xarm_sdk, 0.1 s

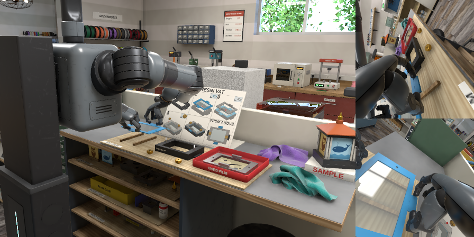R 578 162 80, -1 0 -100, 12 99 0, 19, tips 17 22 108, 26 72 109, 6 44 65, -13 43 58. L 435 158 82, 50 1 -87, -17 98 -8, 20, tips 17 -22 108, 26 -71 109, 6 -45 64, -14 -43 57. Base. Camera -473 -838 473, 76 61 -24, 63 -77 2
right.set_servo_cartesian([578.2, 162.3, 79.9, 179.8, -0.7, 172.8])
right.set_gripper_position(169)
right.move_thumb(16.8, 22.4, 108.0)
right.move_index(26.2, 71.8, 108.9)
right.move_middle(5.6, 44.2, 64.9)
right.move_ring(-13.5, 42.5, 57.9)
left.set_servo_cartesian([435.0, 157.8, 82.2, -174.6, 29.6, -167.6])
left.set_gripper_position(176)
left.move_thumb(17.2, -21.6, 108.2)
left.move_index(26.1, -70.8, 109.1)
left.move_middle(5.6, -45.1, 64.3)
left.move_ring(-13.5, -42.6, 56.9)
base.move(0.0, 0.0, 0.0)

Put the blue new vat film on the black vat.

right.set_servo_cartesian([580.8, 112.7, 79.8, 179.8, -0.9, 173.0])
right.set_gripper_position(38)
right.move_thumb(18.2, 35.3, 104.0)
right.move_index(25.3, 59.8, 104.0)
right.move_middle(5.6, 44.2, 64.7)
right.move_ring(-13.4, 42.6, 57.8)
left.set_servo_cartesian([436.7, 107.9, 82.9, -174.8, 29.6, -167.9])
left.set_gripper_position(44)
left.move_thumb(18.5, -34.9, 104.1)
left.move_index(25.2, -59.3, 104.4)
left.move_middle(5.6, -44.9, 63.5)
left.move_ring(-13.4, -42.8, 57.3)
